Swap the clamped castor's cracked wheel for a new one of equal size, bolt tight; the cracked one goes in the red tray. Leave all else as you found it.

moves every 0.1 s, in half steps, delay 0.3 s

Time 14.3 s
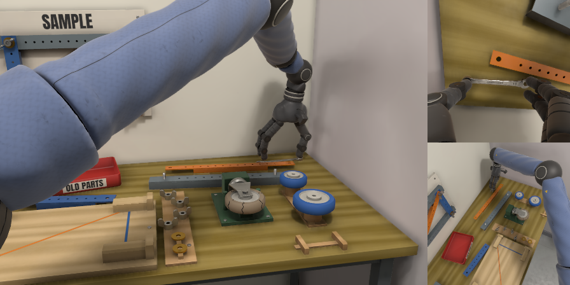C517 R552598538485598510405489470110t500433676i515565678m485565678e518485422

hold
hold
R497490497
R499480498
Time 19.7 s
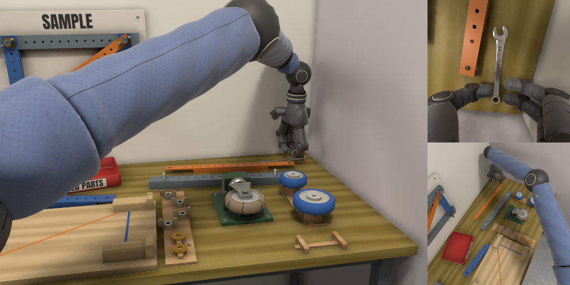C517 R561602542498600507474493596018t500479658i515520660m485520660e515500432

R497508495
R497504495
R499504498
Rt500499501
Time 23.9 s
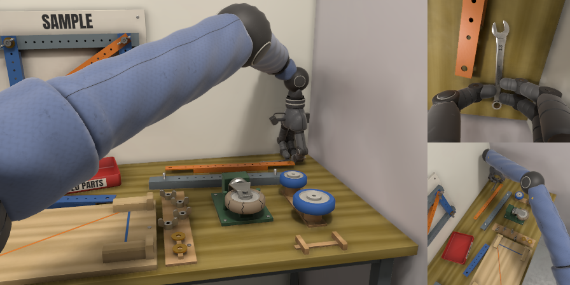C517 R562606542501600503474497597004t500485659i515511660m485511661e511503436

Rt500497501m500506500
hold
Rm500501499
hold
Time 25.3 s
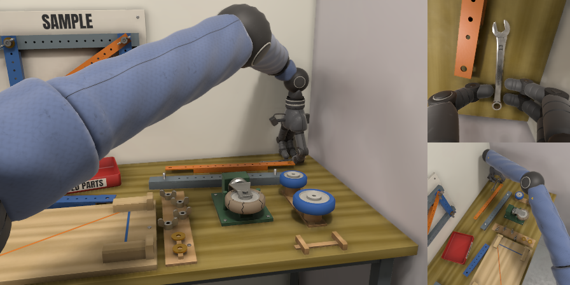C517 R562606542501600503475497597018t500479658i515519660m485519660e511503436

R497498495t500503500i500495500m500495500
Rt500498500i500495500m500495500
Rt500500499i500499499m500499499
Rt500502498i500499498m500499498
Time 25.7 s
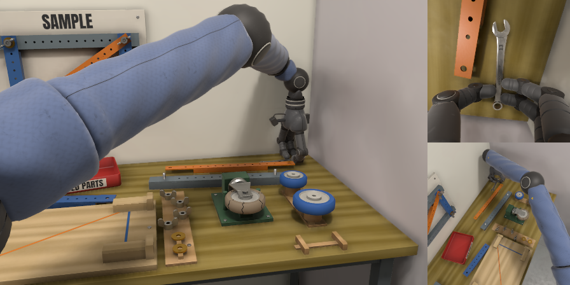C517 R562606542501600503475497597007t500484658i515514660m485514660e511503436

Rt500505499i500498499m500499499
Rt500504499
hold
hold
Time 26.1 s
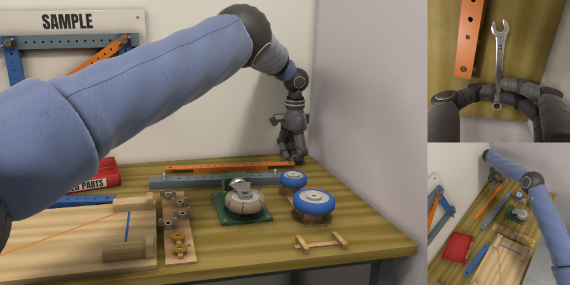C517 R562607542501600503475497597006t500484658i515512660m485512660e512503436

R499494498
R499490498
R497486495
R497480495t500503499m500497499
R497476495
R497478497t500504498i500497498m500496498
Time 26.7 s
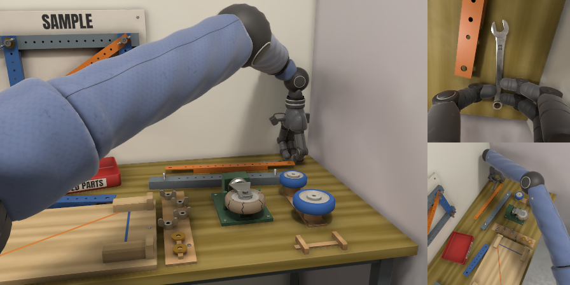C517 R562606542501600503474497597005t500485658i515512660m485512660e511503436

hold
R499494496t500505497i500496497
hold
Rt500506497i500495497m500495497
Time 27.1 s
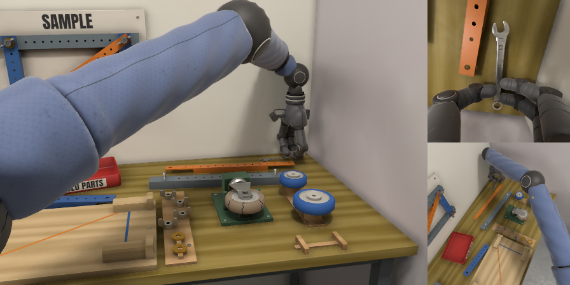C517 R562602542501600503474497597005t500485658i515512660m485512660e511501436

hold
hold
Rt500507496i500494497m500494497
hold
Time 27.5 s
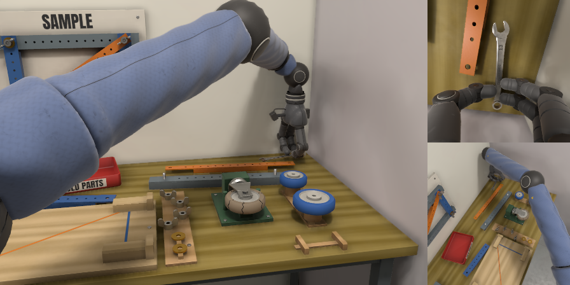C517 R562602542501600503474497597004t500485658i515512660m485512660e511501436

R497488495t500508495i500493496m500493496
R497482495
R498474493
R499468491
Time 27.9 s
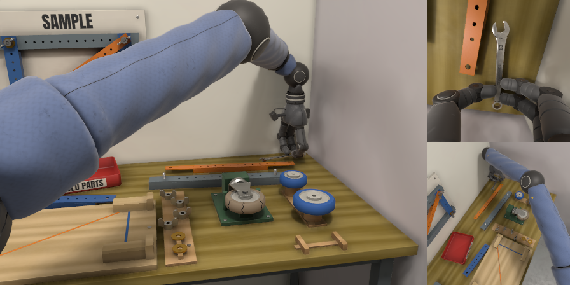C517 R562602542501600503474497597004t500485658i515512660m485512660e511501436

R495458488500496500500
R490452484500490500500
R480454475500480500500
R474460469500470500500
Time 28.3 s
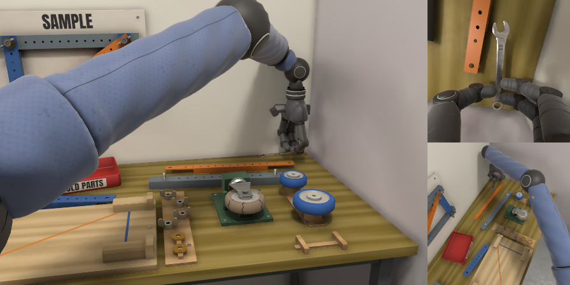C517 R562598541501600503474497597004t500485658i515512660m485512660e510499435

R471468464500464500500
R469474463499462502500
R466478462499460502500
R464480460499456502500
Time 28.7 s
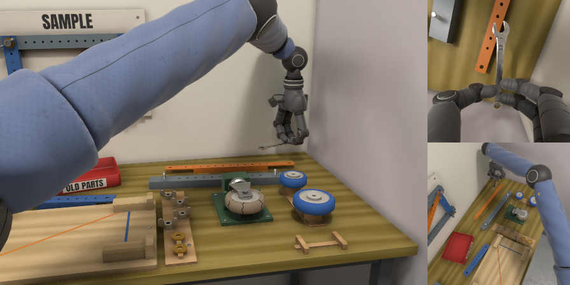C517 R559589538501600504461497592004t500485658i515512660m485512660e514489429

R463482457499454502500
R461486457499452502500
R458490454498448501500
R454494452498446501500
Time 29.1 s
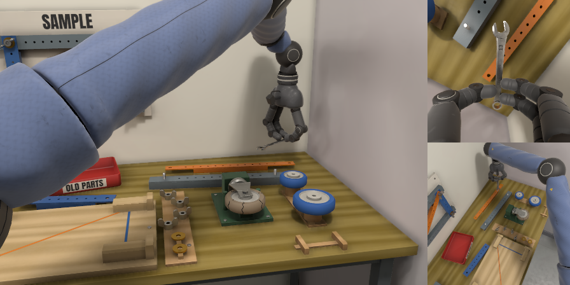C517 R552585530499600504435496576004t500485658i515512660m485512660e519480418

R452496452499444502500
R453496450499440504500
R449496447499438504500
R449496447499438504500
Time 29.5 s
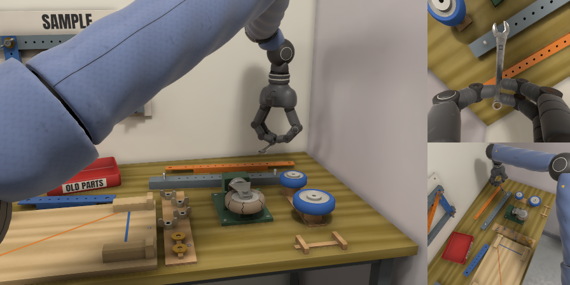C517 R543584521498600503411497546004t500485658i515512660m485512660e523473409

R449496447497438503500
R449496449498438501500
R449496449498438501500
R449496447497436503500
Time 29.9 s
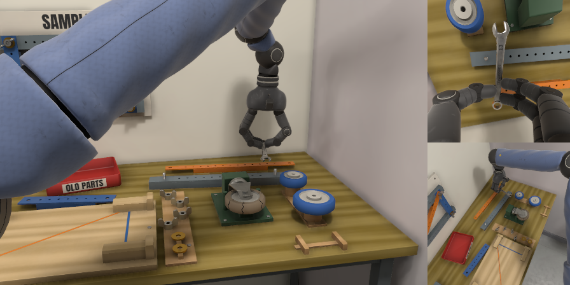C517 R532584510495600501400495502004t500485658i515512660m485512660e526466399

R449496447497436503500
R449496447498438501500
R447496446498438501500
R447496448498438501500
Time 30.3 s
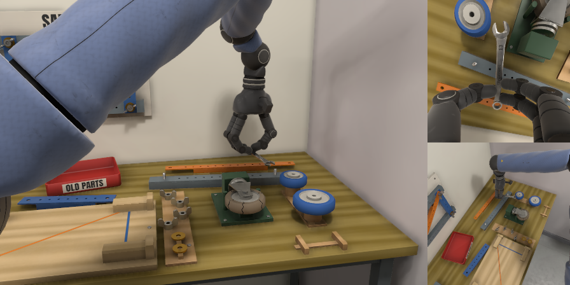C517 R522584499495600498410494456004t500485658i515512660m485512660e523458394

R449496449498436501500
R449496447498438501500e484478491
R449496449498440501500e506496487
R452498452498442501500e509502490
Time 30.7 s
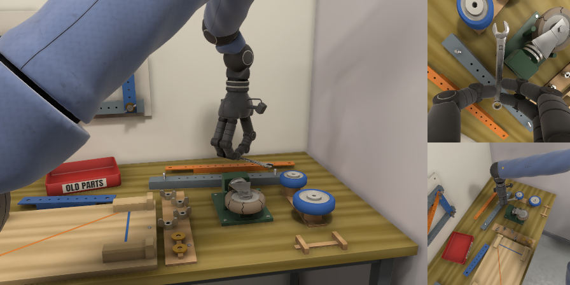C517 R511584488497600494440494420004t500485658i515512660m485512660e519450389

R460498459498450501500e509506492
R466496467498460501500e514512496
R473496473498470501500e511510499
R481496480498476499500e499500502
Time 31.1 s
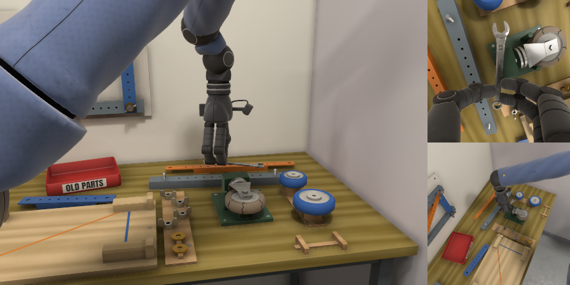C517 R500584478500600492482492402004t500485658i515512660m485512660e518446385

R486496485498482499500e494498505
R487496488500488500500e494498505
R492498491500492500500e499500504
R494500492
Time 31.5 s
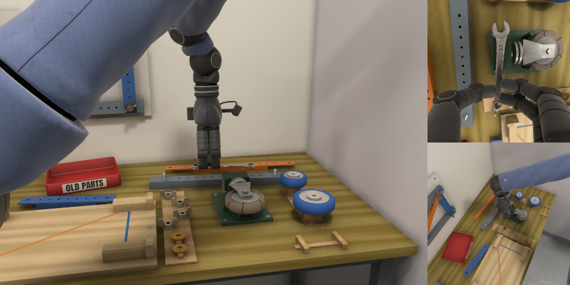C517 R495584472502600491507491401004t500485658i515512660m485512660e519446383

R495500494500498500500
hold
hold
hold
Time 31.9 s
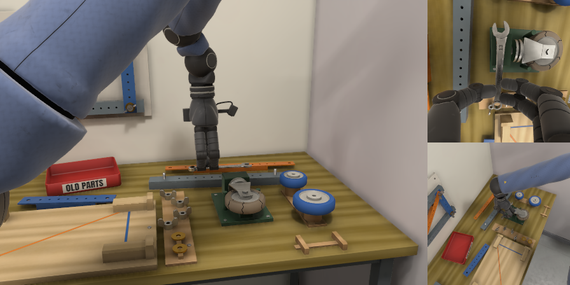C517 R493585470503600491513491401004t500485658i515512660m485512660e519445382

hold
R505502497
R511508497502498499500
R514512496
R513510498
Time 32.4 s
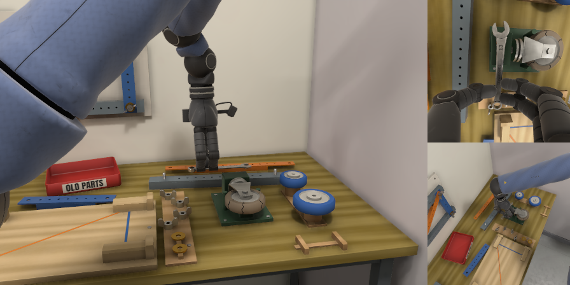C517 R493585470503600491514491401004t500485658i515512660m485512660e519445382

R509508499502500501500
R505506497
R503504497
R501502496501500498500
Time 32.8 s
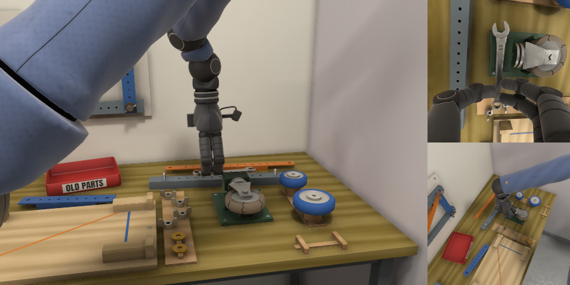C517 R496588470503600492515492401004t500485658i515512660m485512660e520447382

R499502498
R499500498
R499500498
hold
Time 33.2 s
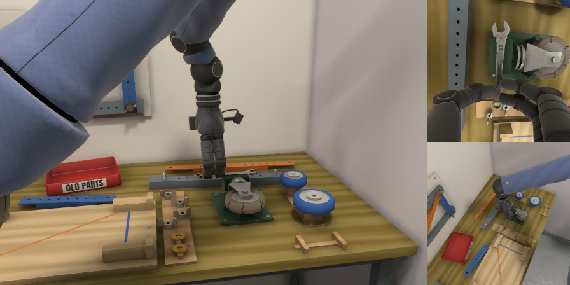C517 R497590470503600493515493401004t500485658i515512660m485512660e521448382

hold
Rt500506496i500494497m500494496
Rt500502499i500498499m500498499
Rt500499500i500501500m500501500
Rt500498500i500502500m500502500
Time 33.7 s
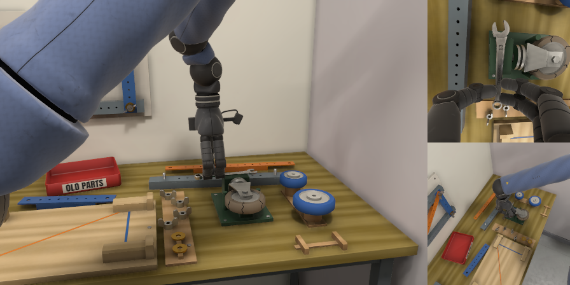C517 R496590470503600493515493401004t500485658i515512660m485512660e521448382

Rt500496500i500504500m500504500
Rt500495500i500505500m500505500
Rt500494500i500507500m500507500
Rt500496500
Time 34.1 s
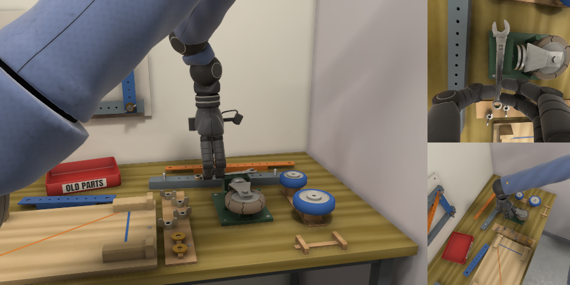C517 R497590470503600493515493401006t500484658i515513660m485513660e521448382

hold
hold
hold
R499498498502498501500t500500501
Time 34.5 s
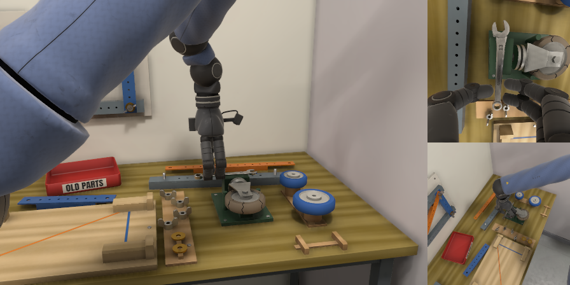C517 R497590470503600493515493401019t500478658i515519660m485519660e521448382

R499500498
R499504498503498503500
R497506497505498504500
R497504497505498504500
hold
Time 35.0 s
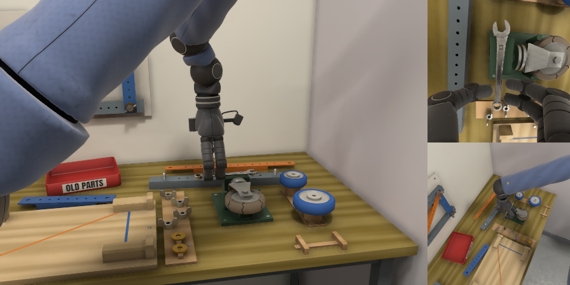C517 R497590470503600494516493401021t500478659i515521660m485521660e522448382

R499498498502498501500
hold
R499498498500500500500
hold
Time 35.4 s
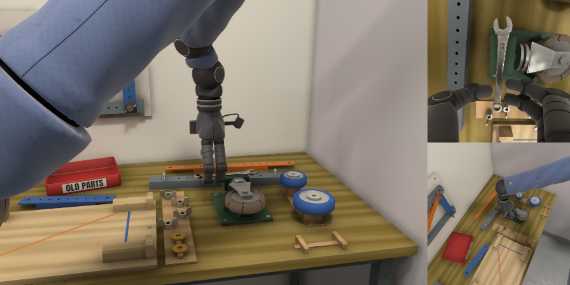C517 R496592470501600496517496402021t500478659i515521660m485521660e525450380

hold
hold
hold
R501496498t500505500i500495500m500495500
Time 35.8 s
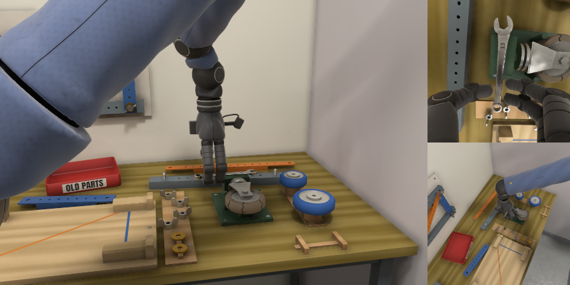C517 R496592470501600497517497402021t500478659i515521660m485521660e525450380

hold
Rt500505500i500495500m500495500
Rt500504500i500495500m500495500
Ri500495500m500495500
Rt500499499i500499500m500499499
Rt500505495i500496497m500495496
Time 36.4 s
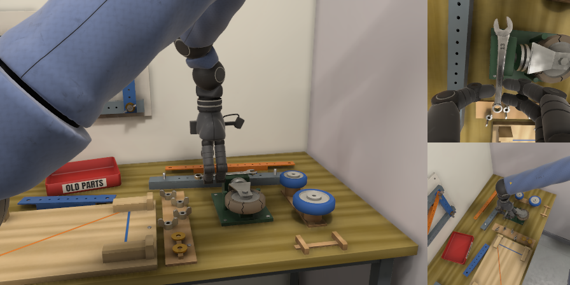C517 R496592470501600497517497402011t500483659i515516660m485516660e525450380

Rt500512492i500491495m500491494
Rt500517490i500487493m500487493
Rt500515491i500488493
R499494496t500515491i500487493m500487493
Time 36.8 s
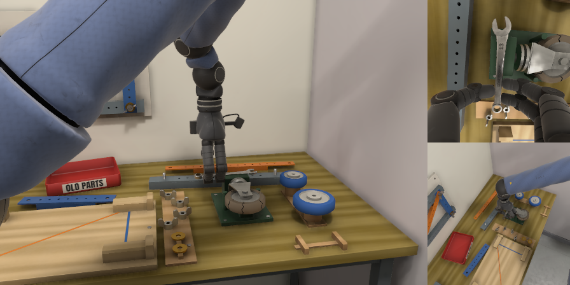C517 R496592470501600497517497402008t500483658i515514660m485513659e525450380

R499490498m500487494
R499484498i500486493
R499478498
R498474493
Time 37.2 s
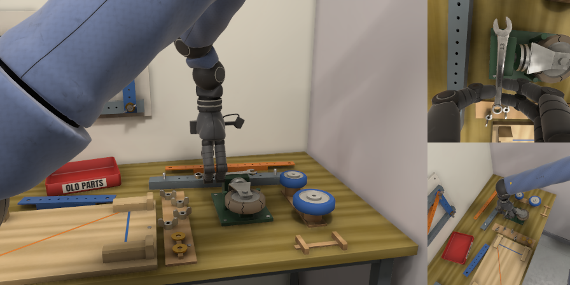C517 R496592470501600497517497402006t500485657i515514659m485513659e525450380

R495478484500498500500
R492486470500496500500
R490492451499492502500
R484494435499488504500
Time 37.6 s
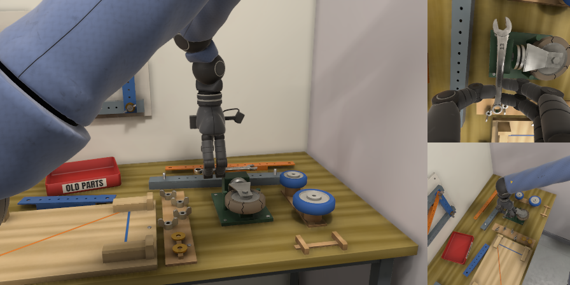C517 R496588469501600497518497402006t500485657i515513659m485513659e525448378

R481496419499486504500
R478496408499484504500
R478496409497484503500e514492441
R480496416497484503500e507492450
